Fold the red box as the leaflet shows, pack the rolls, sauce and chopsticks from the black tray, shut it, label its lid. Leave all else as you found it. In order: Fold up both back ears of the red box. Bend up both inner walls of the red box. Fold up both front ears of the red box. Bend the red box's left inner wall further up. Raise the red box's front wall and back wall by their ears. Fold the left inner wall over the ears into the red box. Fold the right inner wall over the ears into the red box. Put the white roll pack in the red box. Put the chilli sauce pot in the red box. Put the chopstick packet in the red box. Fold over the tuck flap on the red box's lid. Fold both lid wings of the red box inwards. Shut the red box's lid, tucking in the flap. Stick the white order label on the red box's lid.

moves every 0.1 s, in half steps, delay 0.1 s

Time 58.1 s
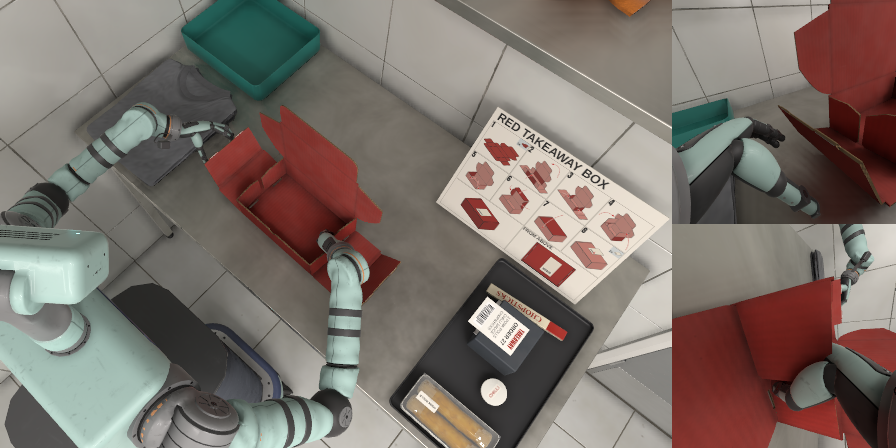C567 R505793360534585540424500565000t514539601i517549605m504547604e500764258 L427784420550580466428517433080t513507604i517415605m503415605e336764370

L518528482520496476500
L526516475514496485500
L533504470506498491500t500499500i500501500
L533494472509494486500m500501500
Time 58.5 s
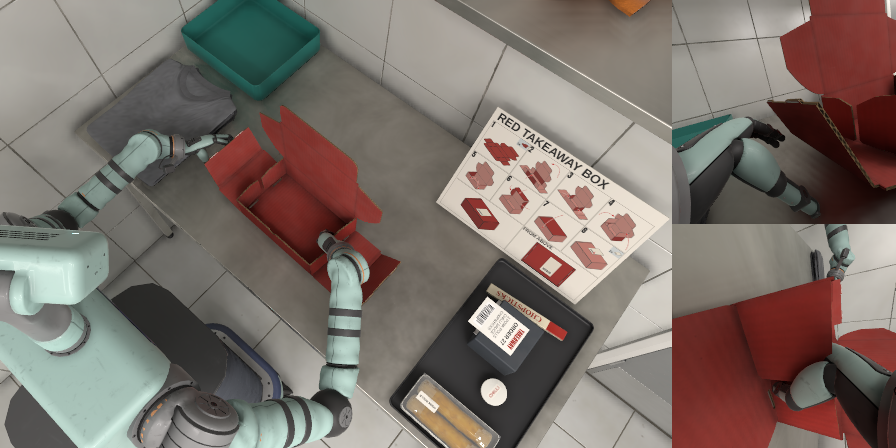C567 R505793360534585540424500565000t514539601i517549605m504547604e500764258 L431790417564574478434538435080t513507604i517415605m503415605e339773359

L527490477515488479500i500501500m500499500e528532445
L523488478513480478500m500501500
L526484477510476482500t500498500i501502500m500502500
L526476477508480490500t500495501i501504501m500501500
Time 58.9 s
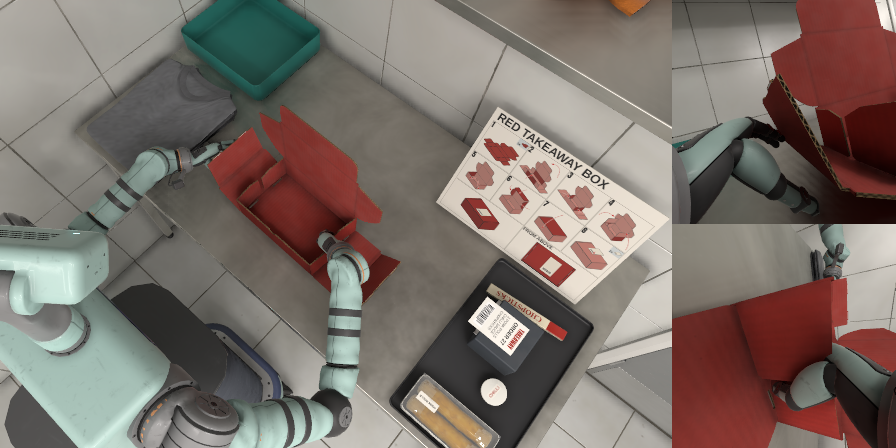C567 R505793360534585540424500565000t514539601i517549605m504547604e500764258 L438789412575566490446551433078t513506604i517416605m503415605e344779348

L525468481507486497500t500486502i500510502m500504500
L525464481509494506500t500474501i500518502m500508500e526506483
L527464481512500513500t501472499i500519501m500510500e516500503
L529468478512506519500t502472495i500521499m500510500e509496523
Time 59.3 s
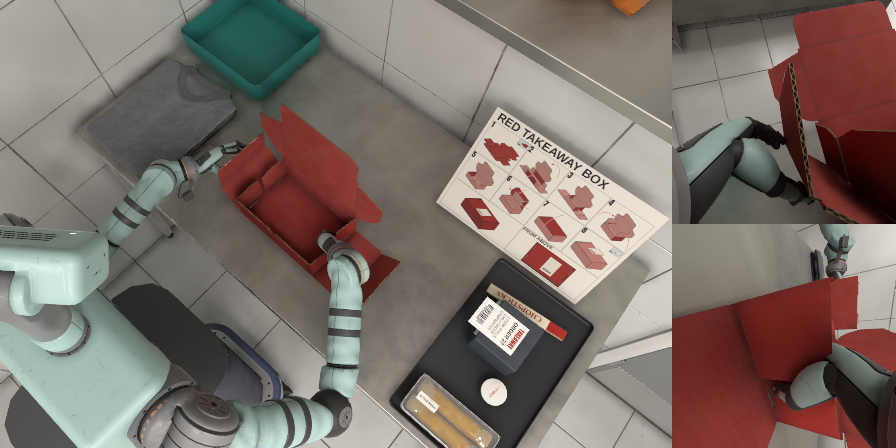C567 R505793360534585540424500565000t513539601i517549605m504547604e500764258 L442783409578563502456557431065t513497606i517421606m504418605e351783339

L533472472511512523500t501482494i501516497m500510499e507492534
L535476471512516527500t499521499i502495498m500501500e514490540
L535480471512518529500t499522501i502500498m500507500
L533486472510520531500t499522501i501493499m500500501
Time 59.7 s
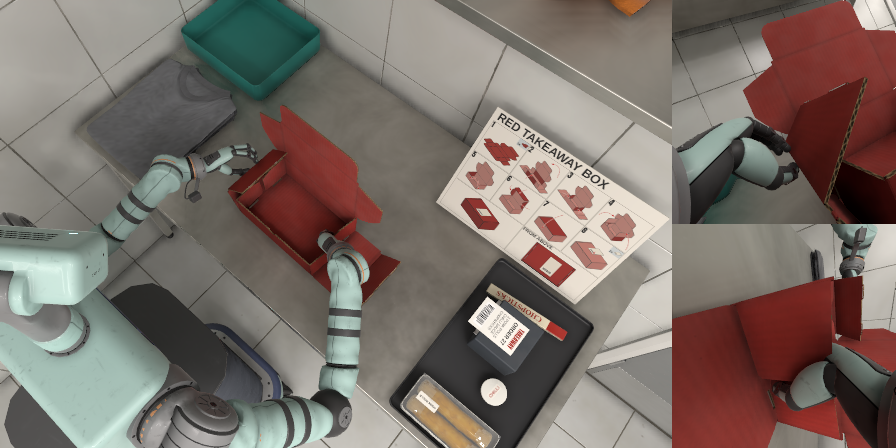C567 R505793360534585540424500565000t514539601i517549605m504547604e500764258 L448777404568573505444556439022t514468602i517436606m504430605e353781345

L530488476510520531500t500513500i501490499m500494500
L525492479510522529500t500511501i501486500m500489500
L520494482510524527500t500500501i500495500m500499499
L517496487511526525500t500502500i500495500m500497500
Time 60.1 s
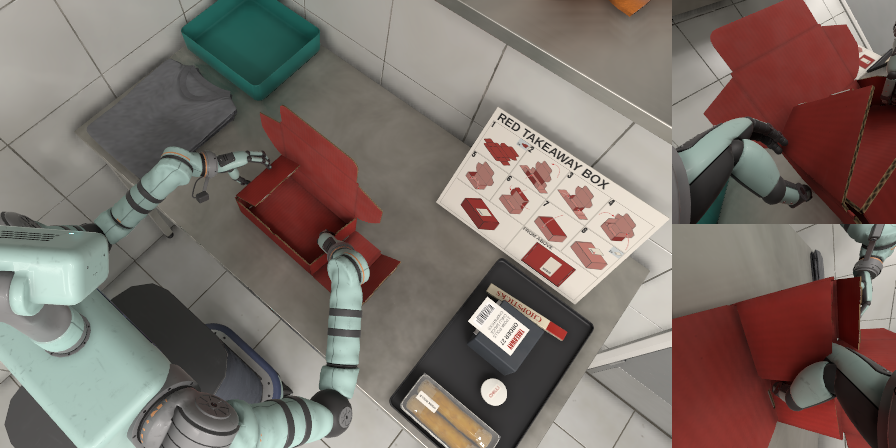C567 R505793360534585540424500565000t514539601i517549605m504547604e500764258 L455775398548588503422544455059t513496604i518423604m504426606e358778355

L515500489511528525500t500503499i500498500m501497500
L514506491511528525500t500504500i500500501m501495501
L514510493509526526500i499502501
L511514494507526526500
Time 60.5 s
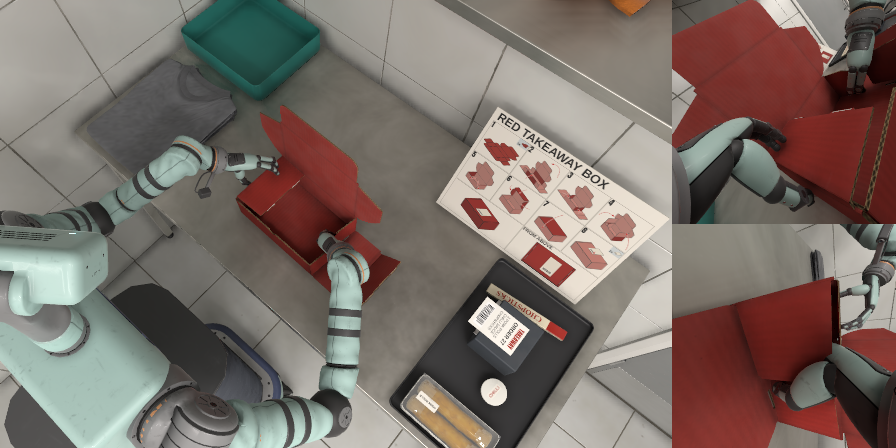C567 R505793360534585540424500565000t513539601i517549605m504547604e500764258 L457775396531595503408531475066t513499604i518419605m503421605e361772366

L511518496505526526500t500497500i500504500m500503500e526476532
L509520498504528521500i500504500m500505500e525478526
L504520499502530517500t500496500i500504500e518480522
L502520498503532513500t500496500i500504500m500505500
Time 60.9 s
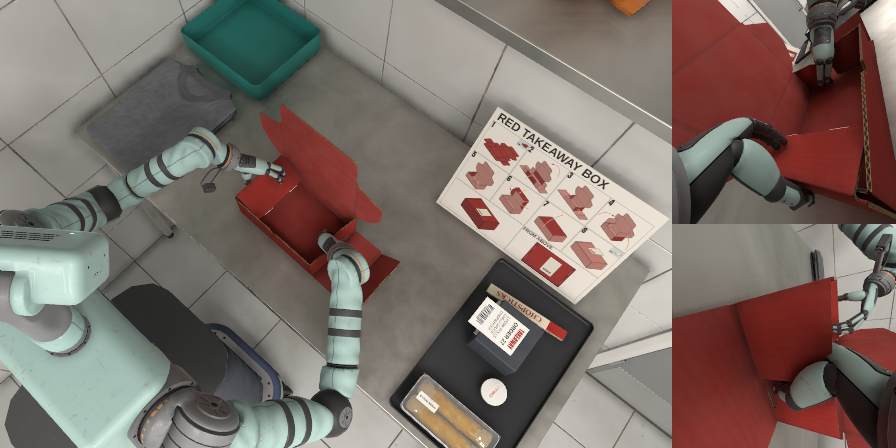C567 R505793359534585540424500565000t514539601i517549605m504547604e500764258 L459779395515599503401515496063t513498605i518424605m504420605e366766373

L502520500502534509500t500494500i500504500m500502500
L500520500501534504500t500495500
L498518502500534502500
L497516503500534500500
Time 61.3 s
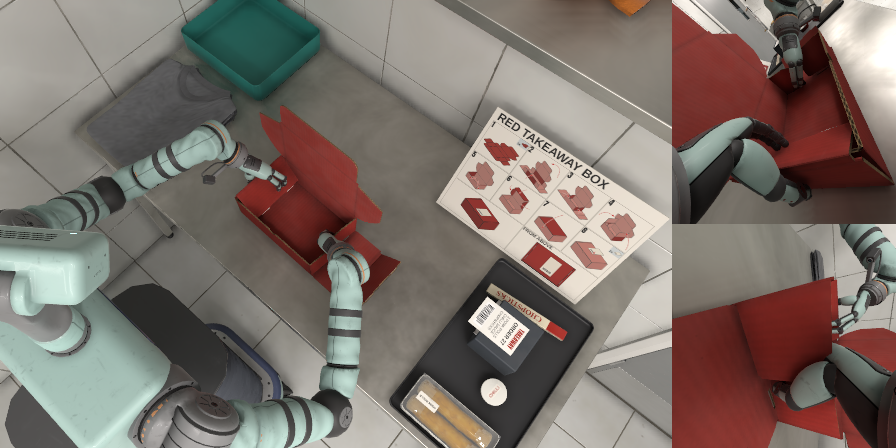C567 R505793360534585540424500565000t514539601i517549605m504547604e500764258 L459784395509600502403508521055t513493605i518428605m504421605e368763377

L497512503500532498500t500495500i500505500m500505500
L495512503498532498500m500505500
L495514505498534498500t500495500i500506500m500505500
L494514507498536498500t500496500i500506500m500505500
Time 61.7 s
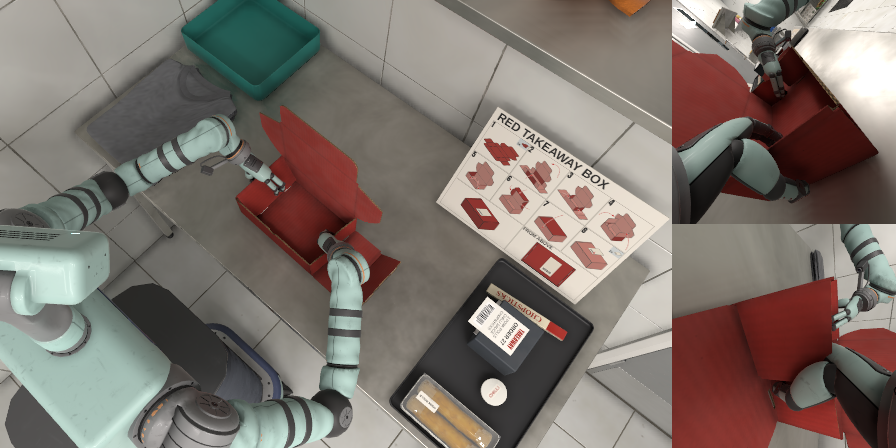C567 R505793360534585540424500565000t514539601i517549605m504547604e500764258 L458787396510599499411510545049t513488605i518430605m504425605e370760379

L492514508498534500500t500496500i500506500m500504500
L495510505500522508500t500496499i500507499m500504500
L498508502503510515500t500495499i500508499m500504500
Lt500495499i500508499
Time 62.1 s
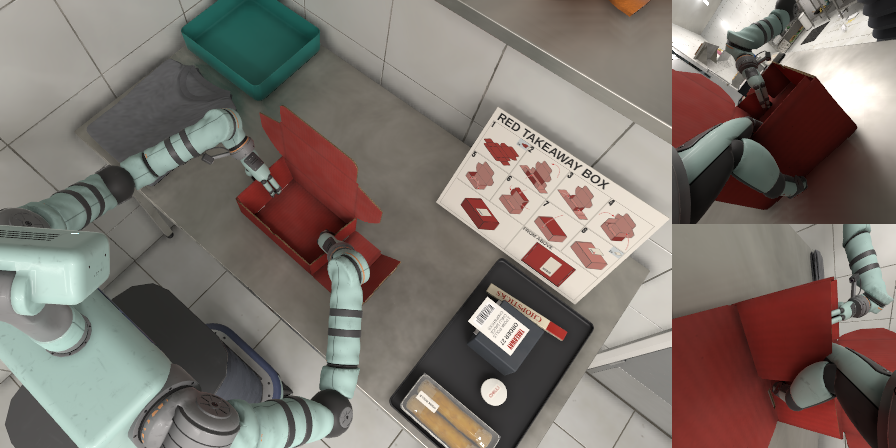C567 R505793359534585540424500565000t514539601i517549605m504547604e500764257 L457790397509599496424510564041t513484605i517431605m504430605e375757381

L498502502501500504500t500496500i500508500m500503500
Lt500493499i500511499m500505499
Lt500493498i500512499m500506499
Lt500492498i500513498m500506499
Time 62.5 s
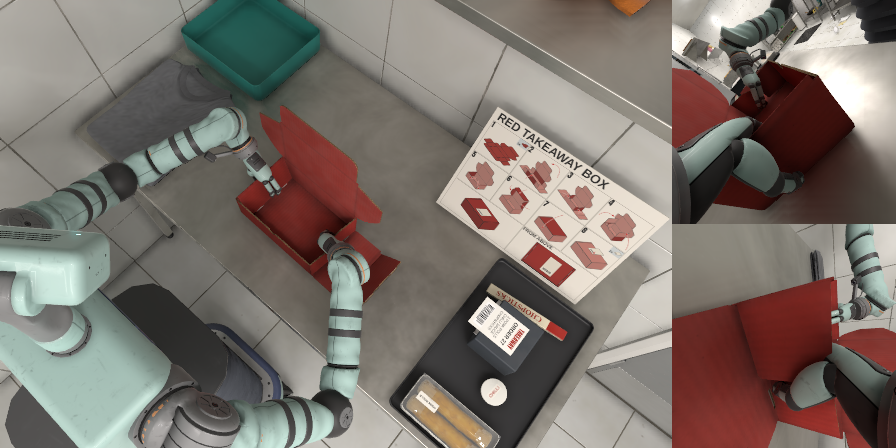C567 R505793359534585540424500565000t514539601i517549605m504547604e500764258 L457790397505600496425506565032t513478604i517434605m504433605e377756382

Lt501493498i500513498m500506499
Lt501494499i500513498m500506499
Lt501493498i500513497m500506499
Lt501492498i500514497m500506499
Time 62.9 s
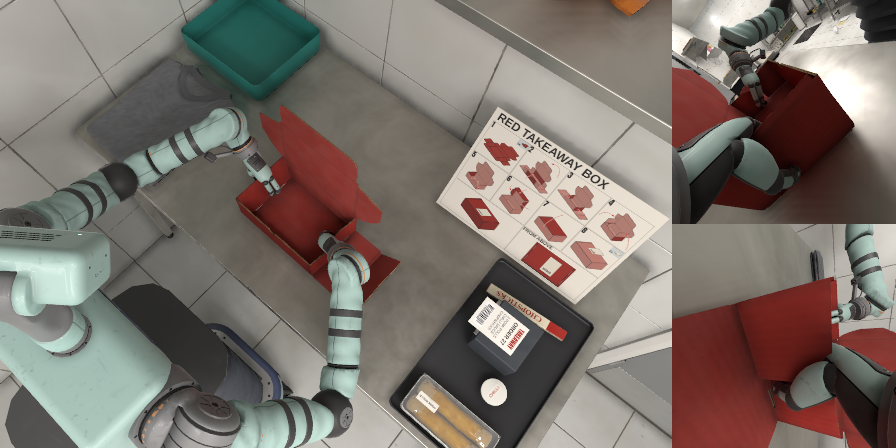C567 R505793359534585540424500565000t514539601i517549605m504547604e500764257 L457791397505600496425506565021t513472602i517439605m504437605e377756382

Lt501490497i500515497m500506499
Lt501489497i500515497m500506499
Lt501488496i500515496m500506499
Lt501487495i500516495m500507498
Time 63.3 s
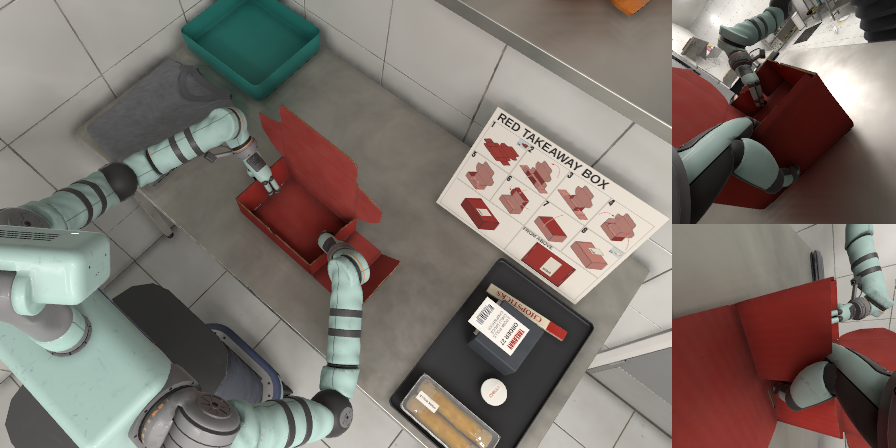C567 R505793359534585540424500565000t514539601i517549605m504547604e500764257 L457791397505600497425506565017t514470602i517441605m503440605e376756382

Lt501486494i499517495m500507498
Lt501485494i499517495m500507498
Lt501484494i499517495m500507498
Lt502483493i500518494m500507498
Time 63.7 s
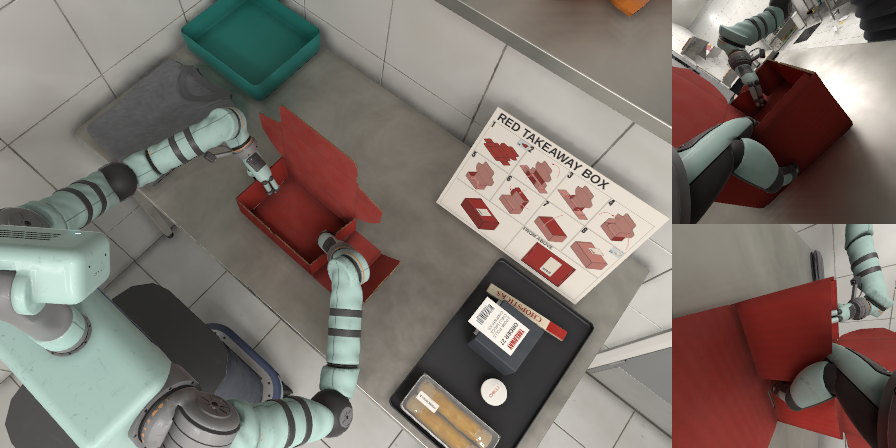C567 R505793360534585540424500565000t514539601i517549605m504547604e500764257 L457791397504600497424506565013t513469602i517444605m503442604e376756382

Lt502482493
L500498498i500518494m501507498
Lt502480491i499519493m501508498
L501498496t502478489i499521492m500509497
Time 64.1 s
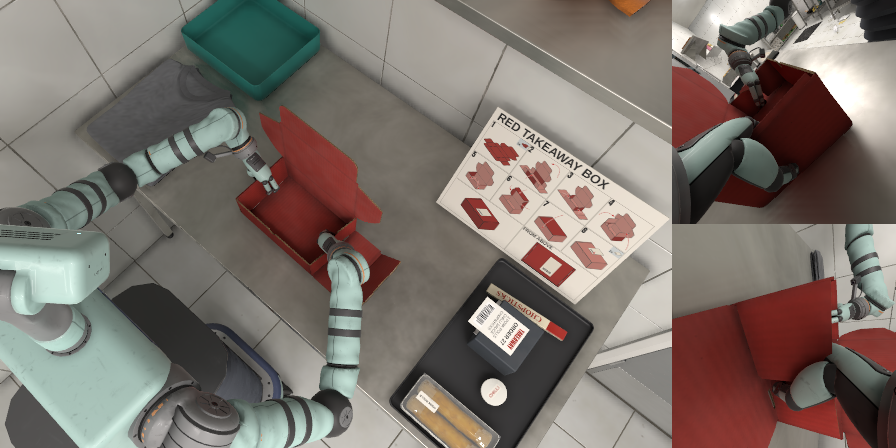C567 R505793360534585540424500565000t514539601i517549605m504547604e500764257 L457791398504600497424505565011t513468602i518445605m503444605e376756382

L501500496t503477489i499521492m500509497
Lt503476488
Lt503475487i497520491
Lt503474486i497520491
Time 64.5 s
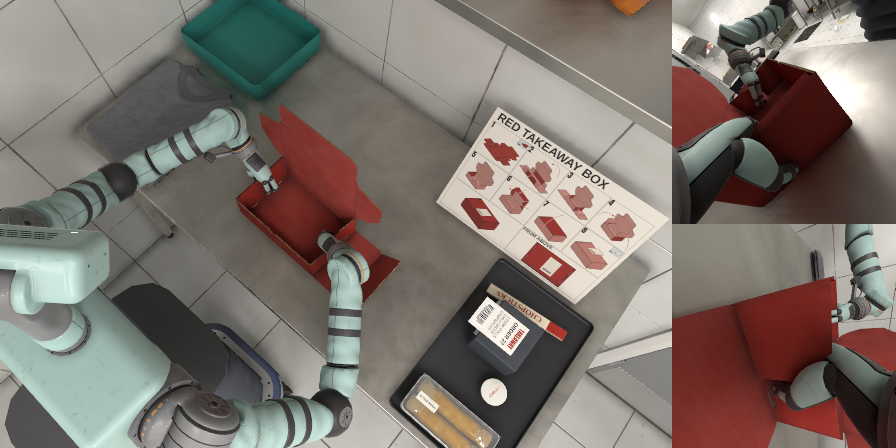C567 R505793360534585540424500565000t514539601i517549605m504547604e500764257 L457791398504600497424505565008t514468602i520448605m504446605e376756382

L503500497t503473486i500521491m500508497
L503508497t505473485m500508496
L503514497t506472484i504521490
L503518497
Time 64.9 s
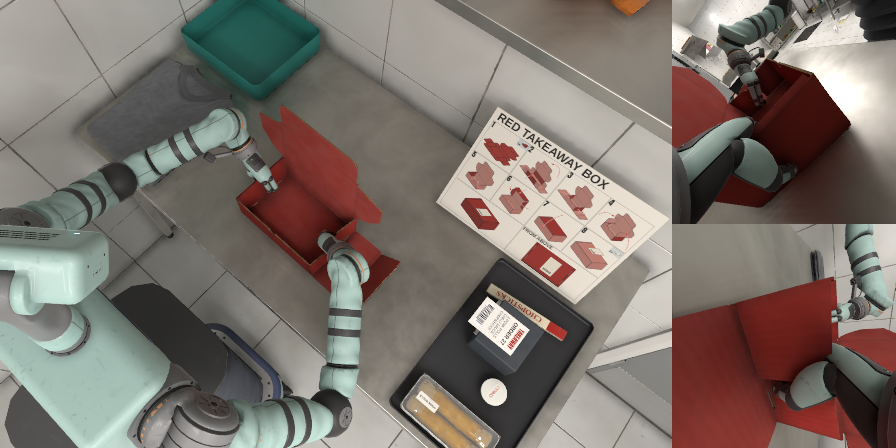C567 R505793360534585540424500565000t514539601i517549605m504547604e500764258 L457791397504600497424505565005t512467602i513450604m503449604e376756382

L503522497i503520490m501507497
L503522497t505472483i502521489
Lt505471483
L501522496498500502500
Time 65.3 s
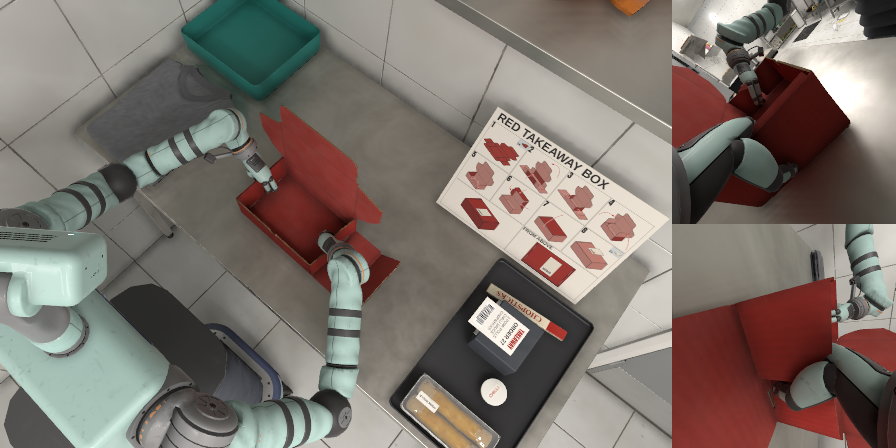C567 R505793359534585540424500565000t513539601i517549605m504547604e500764258 L457792398504600498424505565003t513467602i517452604m504450603e377756381

hold
Lt504474486i498518491m500505498
L501526494t503481491i499513494m500503499
L501532494t502486495i498510496m500501500
L501536496t502488496i498507497m500499500
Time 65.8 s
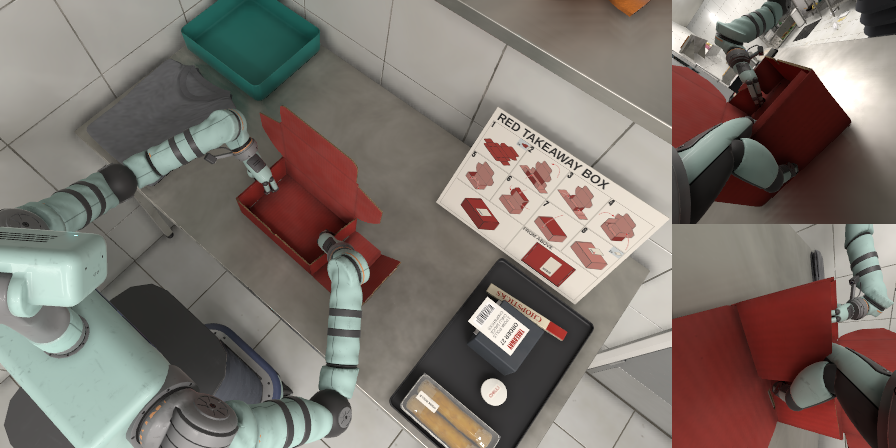C567 R505793359534585540424500565000t513539601i517549605m504547604e500764258 L457792398505600498424505565004t513468602i519453604m504451603e377756381

L499536496t501490497i499505498
L498536498t501490497i500504499m499498501
Lt502491497i500503499
Lt501491497i500502499
